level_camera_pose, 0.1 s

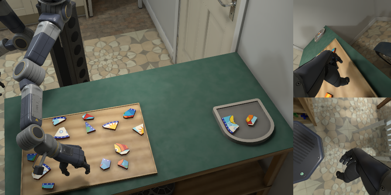R -859 1440 1394, 27 83 49, -41 56 -72, 32, tips 15 23 124, 21 70 125, 4 70 125, -12 70 122, -28 73 109. L -267 1107 655, 0 100 0, -100 0 -8, 35, tips 15 -12 125, 15 -82 125, 7 -43 74, -10 -40 66, -21 -39 59. Base. Camera 1984, -1 74 68, 100 2 0
R285860598527583549459556428032t500500500i500500500m500500500r500500500l500500500 L433777414500600500400500492035t500500500i500500500m500500500r500500500l500500500 B500500500

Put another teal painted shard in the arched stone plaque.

R285860598527583549459556428031t500499500 Ll499500499 B534465500
